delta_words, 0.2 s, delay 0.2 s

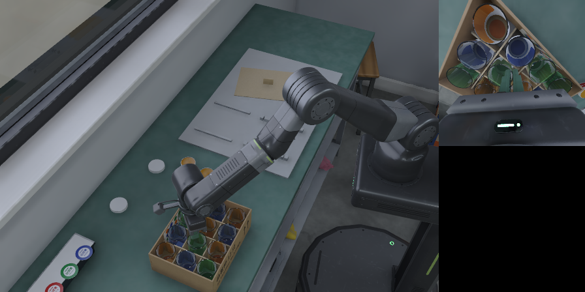R -87 1166 775, 0 100 -1, -33 1 94, 5. Base. Camera 2066, -1 72 69, 100 1 0

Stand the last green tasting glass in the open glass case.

R down 2 open 15 B500500500
